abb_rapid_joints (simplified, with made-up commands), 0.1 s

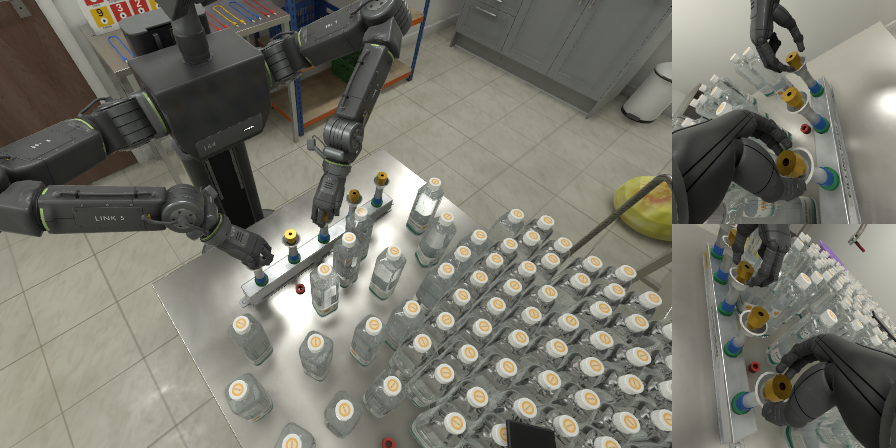R joints 123 57 -124 128 82 -43 32, 446 -141 168, -3 -2 -100, 74 67 -3, 36, tips 13 14 104, 20 63 105, 5 63 105, -8 34 53, -18 33 48. L joints 131 34 -135 121 101 -24 15, 449 58 165, 0 3 -100, -49 87 3, 36, tips 13 -15 105, 20 -64 105, 5 -63 105, -8 -34 53, -18 -33 47. Torso joints 685. Base. Camera 831 -242 823, -43 38 -82, 64 77 3
T_ROB_R: MoveAbsJ [122.9,56.8,-124.3,127.8,82.2,-43.3,31.8], v10, fine, tool0;
T_ROB_R: g_MoveTo 36.0;
T_ROB_R: Set_thumb [12.8,14.4,104.2];
T_ROB_R: Set_index [20.0,62.9,104.9];
T_ROB_R: Set_middle [4.9,63.3,105.5];
T_ROB_R: Set_ring [-8.5,33.7,53.1];
T_ROB_R: Set_little [-18.2,32.8,48.3];
T_ROB_L: MoveAbsJ [130.6,34.4,-135.5,120.8,100.7,-24.0,14.8], v10, fine, tool0;
T_ROB_L: g_MoveTo 36.2;
T_ROB_L: Set_thumb [13.0,-14.9,104.6];
T_ROB_L: Set_index [20.4,-63.9,105.2];
T_ROB_L: Set_middle [4.9,-63.4,105.4];
T_ROB_L: Set_ring [-7.9,-33.9,52.7];
T_ROB_L: Set_little [-18.0,-33.2,46.9];
Set_torso [685.5];
Set_base [0.0,0.0,0.0];

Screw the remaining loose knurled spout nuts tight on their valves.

T_ROB_R: MoveAbsJ [116.8,58.3,-119.2,119.9,107.5,-42.4,-13.8], v400, fine, tool0;
T_ROB_R: g_MoveTo 36.1;
T_ROB_R: Set_thumb [12.8,14.9,103.8];
T_ROB_R: Set_index [20.0,63.5,104.9];
T_ROB_R: Set_middle [4.9,63.1,105.4];
T_ROB_R: Set_ring [-8.3,33.4,54.6];
T_ROB_R: Set_little [-18.1,32.8,48.5];
T_ROB_L: MoveAbsJ [130.9,33.1,-132.8,127.9,67.1,-36.4,71.5], v300, fine, tool0;
T_ROB_L: g_MoveTo 36.6;
T_ROB_L: Set_thumb [13.1,-14.7,104.6];
T_ROB_L: Set_index [20.3,-63.5,105.3];
T_ROB_L: Set_middle [4.9,-63.0,105.4];
T_ROB_L: Set_ring [-8.3,-34.3,53.9];
T_ROB_L: Set_little [-17.9,-33.2,47.9];
Set_base [-0.1,-0.1,0.0];
